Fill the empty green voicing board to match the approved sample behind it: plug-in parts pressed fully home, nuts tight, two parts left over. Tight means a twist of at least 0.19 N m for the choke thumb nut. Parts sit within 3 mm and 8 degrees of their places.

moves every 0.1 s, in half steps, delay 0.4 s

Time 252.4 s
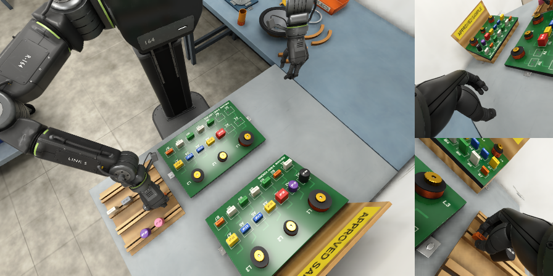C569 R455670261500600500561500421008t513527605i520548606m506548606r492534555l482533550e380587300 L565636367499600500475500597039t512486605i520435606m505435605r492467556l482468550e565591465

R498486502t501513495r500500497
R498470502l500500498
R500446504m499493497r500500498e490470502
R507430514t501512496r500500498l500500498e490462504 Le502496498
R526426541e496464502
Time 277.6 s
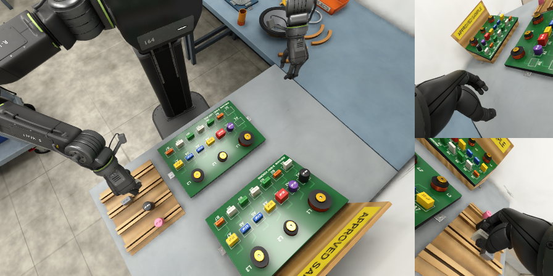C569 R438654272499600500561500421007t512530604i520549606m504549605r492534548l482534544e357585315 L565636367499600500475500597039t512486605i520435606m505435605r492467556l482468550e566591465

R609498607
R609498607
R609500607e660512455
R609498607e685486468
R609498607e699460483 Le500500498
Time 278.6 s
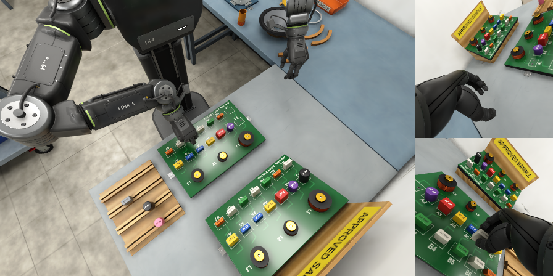C569 R482654313500600500561500421007t512530604i520549606m504549605r492534548l482534544e406586294 L565636367499600500475500597039t512486605i520435606m505435605r492467556l482468550e566591465

R600506602e633508574
R592516594e605544564
R567534571e574564549
R542550546502500498500i498490496m500493497r500501499l500501499
R519550523
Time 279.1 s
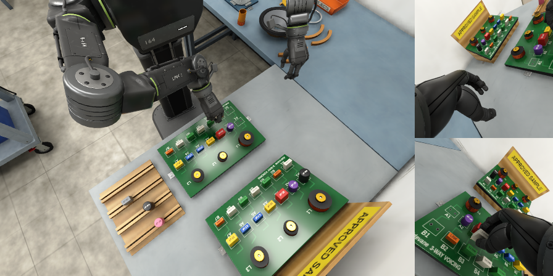C569 R502654332500600500561500421007t512530604i520549606m504549605r492534548l482534544e446574303 L566637367499600500475500597039t512486605i520435606m505435605r492467556l482468550e565592465

R506540510
R500524504
R498512502
Rt502516494r499501499
hold
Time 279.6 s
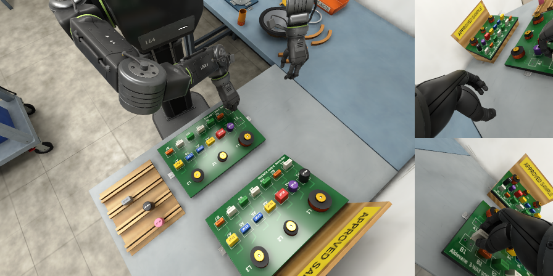C569 R517661347499600500561501421007t512530604i520549606m505550605r492535547l482535543e461583312 L566636367499600500475500597039t512486605i520435606m505435605r492467556l482468550e566591465

hold
hold
hold
R496498500
hold
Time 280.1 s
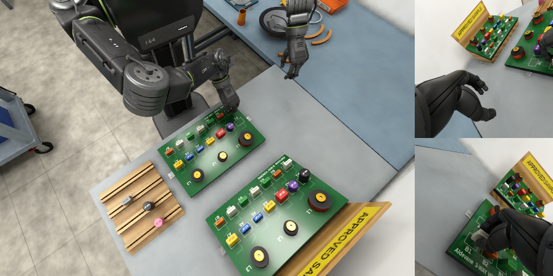C569 R518664347500600501561501421007t512530604i520549606m505550605r491535547l482535543e461586313 L566636367499600500475500597039t512486605i520435606m505435605r492467556l482468550e566591465

R496498498498502500500
hold
R496500500
R496500500500500500500
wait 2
R500498502
R502498502
R502500502
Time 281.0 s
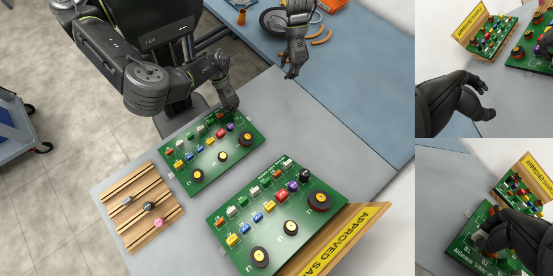C569 R517664347500600500560500420007t512530604i520549606m505550605r491536547l482535543e461586313 L566636367499600500475500597039t512486605i520435606m505435605r492467556l482468550e566591465

R500502502
R498504500
R498506500e498516500
R498508500 Le500502500
R498512500
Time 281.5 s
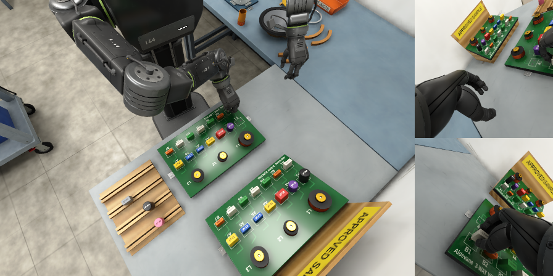C569 R518665347500600500560500420007t512530604i520549606m505550605r491536547l482535543e461586313 L566636367499600500475500597039t512486605i520435606m505435605r492467556l482468550e566591465

R498514502
R498514502
hold
R496510500
hold
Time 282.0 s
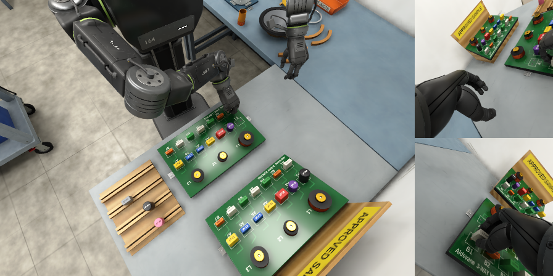C569 R518666347500600500560500420007t512530604i520549606m505550605r491536547l482535543e461588313 L566637367499600500475500597039t512486605i520435606m505435605r492467556l482468550e566591465

hold
hold
R498508502t503519493i498488496m500492497
R498510502t503525489i497485494m500490495
R498514502m500489495
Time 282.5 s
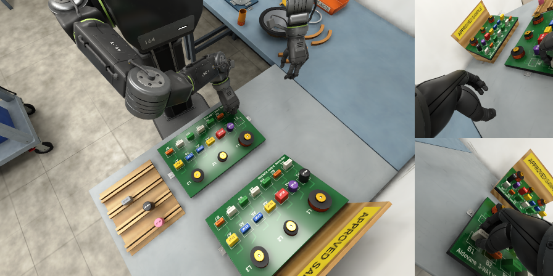C569 R518668347500600500560500420007t512529604i520549605m505549605r491536547l482535543e461590313 L566636367499600500475500597039t512486605i520435606m505435605r492467556l482468550e566591465

R496518500t503526488i496485493
R496522500e498524502
R496524500
Rm499490496
hold
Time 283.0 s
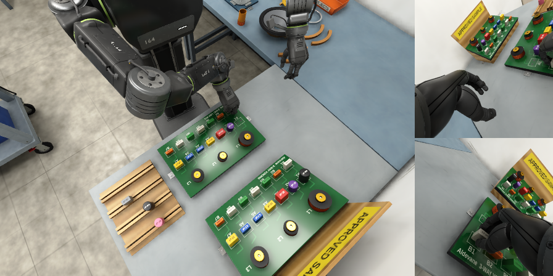C569 R518668347500600500560500420006t513530604i520548606m506549604r491536547l482535543e461590313 L565636367499600500475500597039t512486605i520435606m505435605r492467556l482468550e566591465

Ri500487495m498489495
hold
hold
R496510500
R496504500t503520492i500490496m501492496
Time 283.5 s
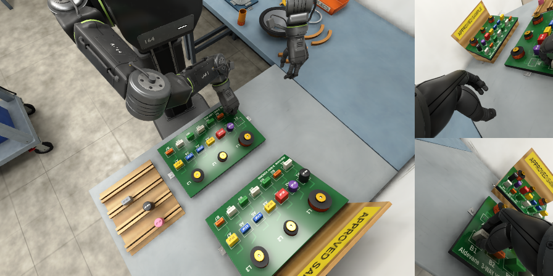C569 R518670347500600500560500420006t512530604i517548605m506549604r491536547l482535543e461592313 L565636367499600500475500597039t512486605i520435606m505435605r492467556l482468550e566591465

R496500500t501507498i500496499m501497499
R498498500t500499500i499500500m500501500
R498498500t500499500i499501500e504490502
R498496500t500499500i499502500m499502500
R496494502t500499500i500503500m499502500
R496488502t500495500i500506500m500506500r500499501l500500501
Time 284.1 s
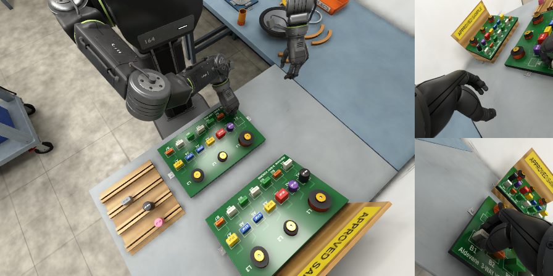C569 R518670347500600500560500420007t512529604i519548605m504549604r491536547l482535543e461592313 L566636367499600500475500597039t512486605i520435606m505435605r492467556l482468550e566591465

R496474500t501494500i501506500l501498502e504476502
R496458496t501498500i501502500m501502501r500500504l500499503e498460494
R485444483t501495500i501505500m501505501r500499504l501498504e483450481
R468438463t500491500i501510500m501510500r500499506l500499505e465442471
R447450434t500489500i501511500m501512500e446422462
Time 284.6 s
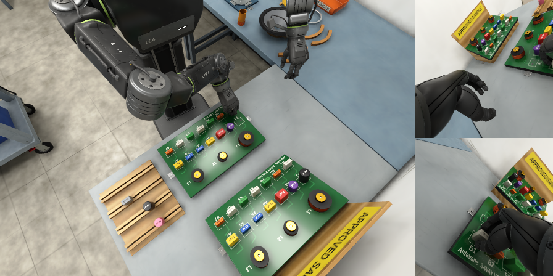C569 R518669347500600500560500420014t511526605i518552605m504552605r491536547l482535543e461591313 L566636367499600500475500597039t512486605i520435606m505435605r492467556l482468550e566591465

R428470409r500500504e428416455
R415484394i500504500
R409494388m500501500l501500501
R407498388
R407498386
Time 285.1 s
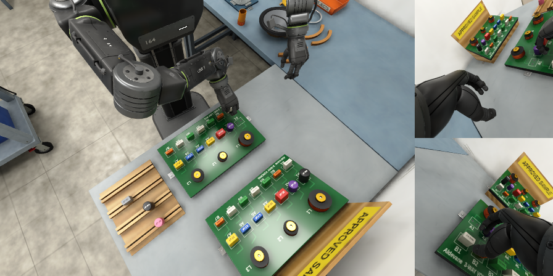C569 R514659342500600500561500420035t512515605i520563606m505563605r491534553l482532549e456581309 L566637367499600500475500597039t512486605i520435606m505435605r492467556l482468550e566592465

R407500386
R409498386e351508468
R409500388e335530475
R409500388e327550487
R407500386e336552503
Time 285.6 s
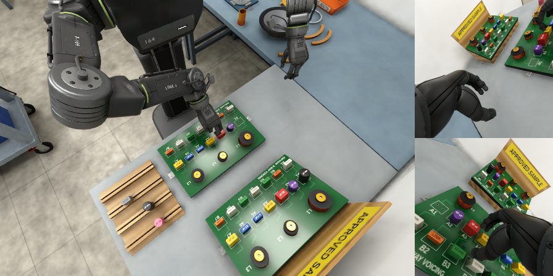C569 R498658320500600500561500421043t512511605i520567606m505567605r491534556l482532550e435572298 L566636367499600500475500597039t512486605i520435606m505435605r492467556l482468550e565591465

R405500384e349546517
R405500384
R407500384e381524531
R407500384e401514532
R409500386e419512532
